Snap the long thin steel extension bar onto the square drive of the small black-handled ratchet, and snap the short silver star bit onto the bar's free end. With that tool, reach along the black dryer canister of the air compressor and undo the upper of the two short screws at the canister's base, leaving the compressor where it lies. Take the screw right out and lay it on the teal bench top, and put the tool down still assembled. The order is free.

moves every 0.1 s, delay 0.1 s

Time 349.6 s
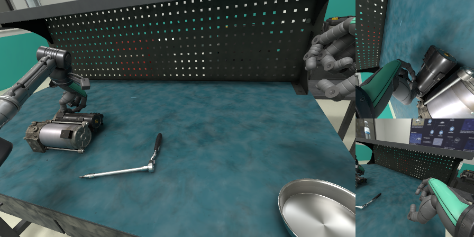C531 R550530322450578537510463592017t517525607i517570608m506544574r490540566l479539560e620531217 L396571397444582485476466409000t517464604i521445606m506457572r490460563l478461557e416539302 E519513

L498499503502499498500t500507503i495488503r500500502
L498499503502498496500t501505503m500500501r500500502
L499499501503498493500t501503502i500501500l500500501
L499499500503498492500i501504500l500500501
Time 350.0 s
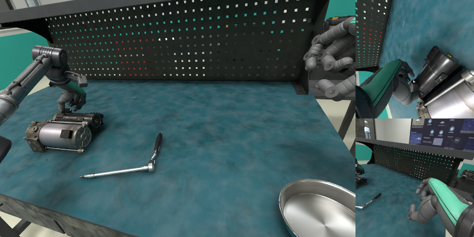C531 R550530322450578537510463592017t517525607i517570608m506544574r490540566l479539560e620531217 L395571397450585486476470408011t517470607i517433609m506456574r490460566l479461559e416538301 E519513

L498499500502498492500t501500501i501505499
L499499500502498493500
L499500500502498494500t500499500
L499500500501499496500
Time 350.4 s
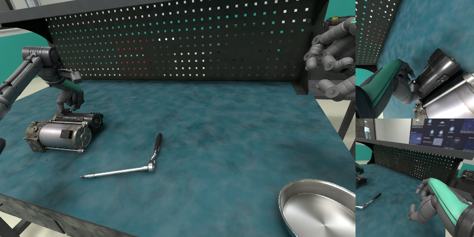C531 R550530322450578537510463592017t517525607i517570608m506544574r490540566l479539560e620531217 L395570397460591487475476406008t518470608i518438608m506456574r490460566l479461559e415538301 E519513

L500500500500499498500t500498499
hold
hold
hold
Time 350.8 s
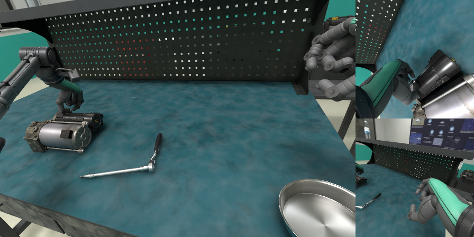C531 R550530322450578537510463592017t517525607i517570608m506544574r490540566l479539560e620531217 L396571397463592487476477406006t518468607i518438608m506456574r490460566l479461559e415537301 E519513

hold
L499499499501498500500
L499500499501496501500
L499500500
L499500500500499500500
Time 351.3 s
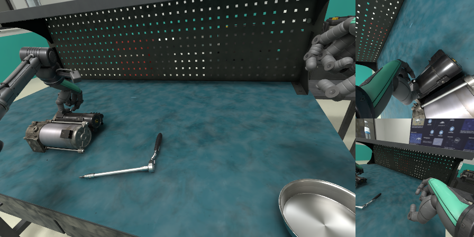C531 R550530322450578537510463592017t517525607i517570608m506544574r490540566l479539560e620531217 L395571397463592487479478405006t518468606i518438608m506456574r490460566l479461559e414538300 E519513

L499500500t499499500
hold
hold
L500500500
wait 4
Lt499497499i500503500
L499500500t499495500i500505500
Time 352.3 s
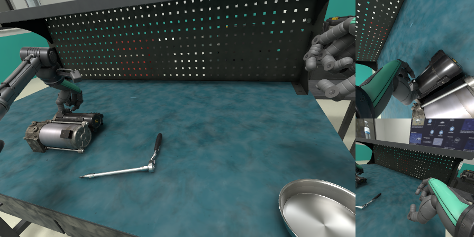C531 R550530322450578537510463592017t517525607i517570608m506544574r490540566l479539560e620531217 L395571397463592486480478405005t518468607i518438608m506456574r490460566l479461559e414538301 E519513

hold
Lt500497500i500499500
hold
Lt500500498i501504498m500500499r500500499
Lt500497497i501508497m500500497r500500497l500500498
Lt500494496i502511495l501500497
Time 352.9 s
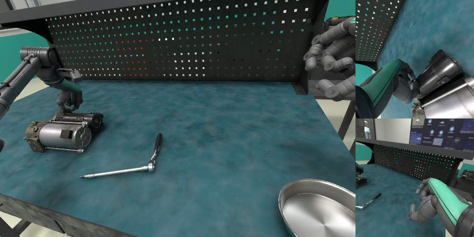C531 R550530322450578537510463592017t517525607i517570608m506544574r490540566l479539560e620531217 L395571398463592487480478405001t518464606i518441608m506456574r490460566l479461559e414538301 E519513

Lm500500497r500500497
Li501506498m500500497r500500497l501499497
Lt500497499i500503499m500500497r500500497
Lt500496499i501504499m500500497r500500497l500500498
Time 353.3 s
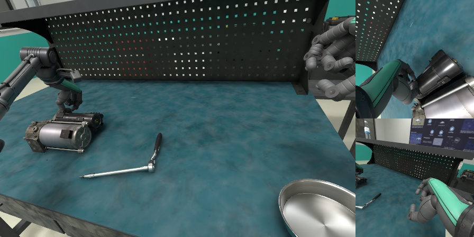C531 R550530322450578537510463592017t517525607i517570608m506544574r490540566l479539560e620531217 L395571397463592487480478405000t518463605i519445607m507456570r490460562l479460556e414538301 E519513

Lt500495498i501505498m500500497r500500497l500500498
Lt500494497i501506497m500500497l500500498
Lt500493496i501507496m500500497r500499497l500499498
L500500500m500500497l500499498
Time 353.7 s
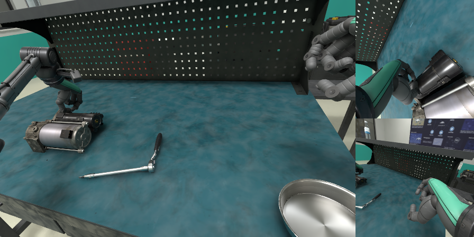C531 R550530322450578537510463592017t517525607i517570608m506544574r490540566l479539560e620531217 L395571397463592486480478405000t518463605i519445607m507456567r490460559l479460553e414538301 E519513

Lt500492496i501508496
Lt500493497i501507497m500499498r500499499l500499499
L500500499t500496499i501504499l500499499
L500500499t500497499r499498499
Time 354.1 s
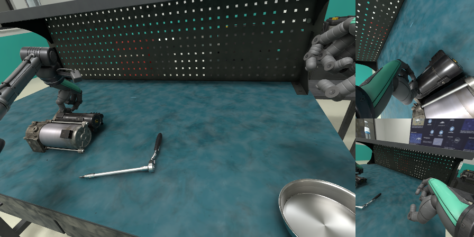C531 R550530322450578537510463592017t517525607i517570608m506544574r490540566l479539560e620531217 L395571398463592486480478405000t518463605i519445607m507456564r490459557l478459552e414538301 E519513

L501500499
Lt501496498i501505498
L502500499t501495497i501506497
Lt501494497i501507497
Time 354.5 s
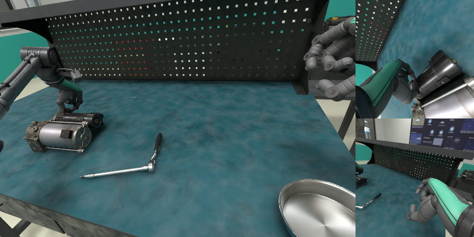C531 R550530322450578537510463592017t517525607i517570608m506544574r490540566l479539560e620531217 L396571397463592486480478405000t518463606i519444608m507455563r490458556l478458551e414538300 E519513

L503500499t502493496i501508495
L505500499t502492496i501509495
L506499498
L507499498
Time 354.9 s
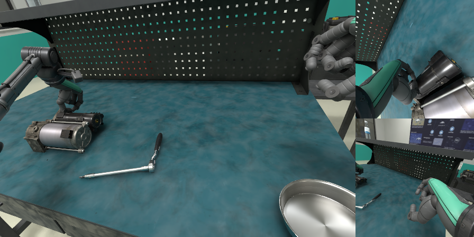C531 R550530322450579537510463592017t517525607i517570608m506544574r490540566l479539560e620531217 L396571397463592486480478405000t517463605i519444608m507455563r490458556l478458551e413539300 E519513

L507499498
L504497499t500494498i501507497
L502499499t500494498i501507497
L502500500t500494497
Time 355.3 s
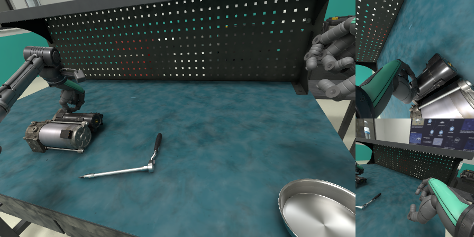C531 R550530322450578537510463592017t517525607i517570608m506544574r490540566l479539560e620531217 L398570397463592486480478405000t519460604i519448606m507455563r490458556l478458551e412540300 E519513

L501500500t500493497i501507496
Li502508496
hold
Lt500495497i501505496m500500501r500500501l500500501
Lt500502500i500497499m500502504r500501502
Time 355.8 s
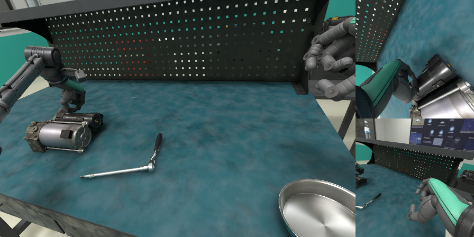C531 R550530322450578537510463592017t517525607i517570608m506544574r490540566l479539560e620531217 L399571397463592486480478405000t518459605i519449608m507455563r490458556l478458551e412540300 E519513

L500500500t500508502i499490500m500503508r500501505l501503506
Lt500510503i499489501m500501506r500502508l501502505
Lt500508501m500500504
Lm500499505r500501505l500500502
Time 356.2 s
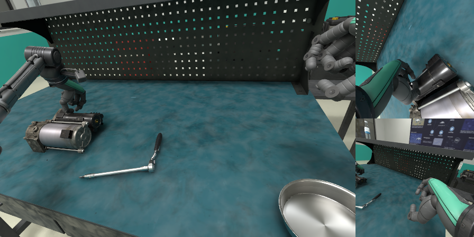C531 R550530322450578537510463592017t517525607i517570608m506544574r490540566l479539560e620531217 L399571397463592486480478405003t518466607i518439608m507457570r490460563l478461556e412540300 E519513

Ll500500502
hold
Lt500499501i500501500l500500502
hold
Lt500499500l501500501
hold
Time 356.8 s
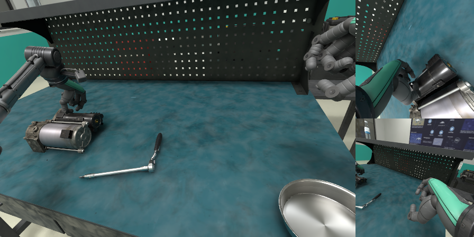C531 R550530322450578537510463592017t517525607i517570608m506544574r490540566l479539560e620531217 L399571397463592486480478405005t518468607i518438608m507457574r490460566l478461559e412540300 E519513

L498499500
L496499500
L496499500
L495500501
L495500501
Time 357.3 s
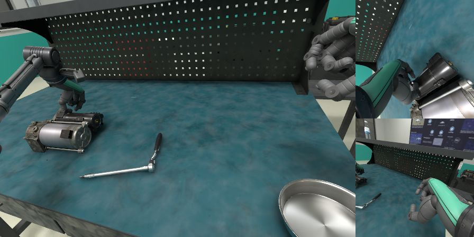C531 R550530322450578537510463592017t517525607i517570608m506544574r490540566l479539560e620531217 L398571397463592486480478405005t518468606i518438608m507457574r490460566l479460559e413539300 E519513

L496500501
L496499500
L497499500
L498500500
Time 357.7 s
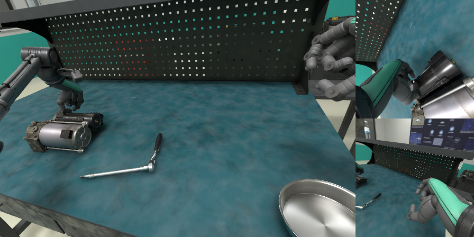C531 R550530322450578537510463592017t517525607i517570608m506544574r490540566l479539560e620531217 L396571397463592486480478405005t518468606i518438608m507457574r490460566l479460559e414538300 E519513

L499500501
hold
Lt499500500
hold
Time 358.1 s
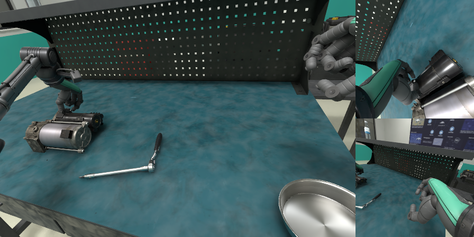C531 R550530322450578537510463592017t517525607i517570608m506544574r490540566l479539560e620531217 L395571397463592486480478405005t518468606i518438608m507457574r490460566l479460559e414538301 E519513

hold
Lt499497500i500504500
Lt499495500i500505500
Lt500495500i501505500
Li500501499
Lt500502500i501502499
